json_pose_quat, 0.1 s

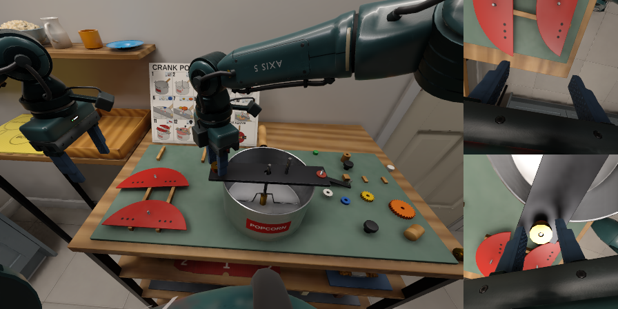R 436 100 996, -1 1 -100, -75 -66 0, 38. L 364 360 1032, 0 -1 -100, -100 -8 0, 78. Base. Head 9 41. Camera 113 13 1312, 75 12 -65, 16 -99 0
{"right": {"position": [0.436, 0.100, 0.996], "rotation": [0.002, -0.912, 0.411, 0.004], "gripper": 0.038}, "left": {"position": [0.364, 0.360, 1.032], "rotation": [0.002, 0.736, -0.677, 0.004], "gripper": 0.078}, "base": [0.000, 0.000, 0.000], "head": [0.159, 0.708]}

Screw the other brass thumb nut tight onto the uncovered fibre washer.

{"right": {"position": [0.436, 0.100, 0.999]}}
